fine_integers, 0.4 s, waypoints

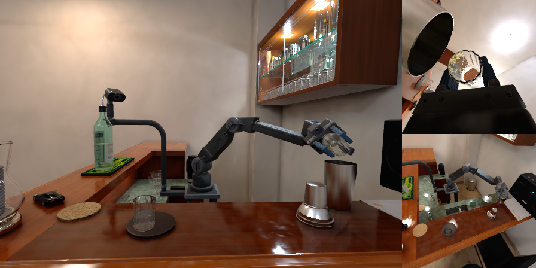R 576 338 187, 95 -22 -21, 30 60 74, 45. Camera 1086 -63 245, -100 5 -6, 5 100 1
57573,33827,18669,9318,15474,4522,4507

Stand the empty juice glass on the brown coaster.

58624,31573,17889,12873,16819,7033,3924
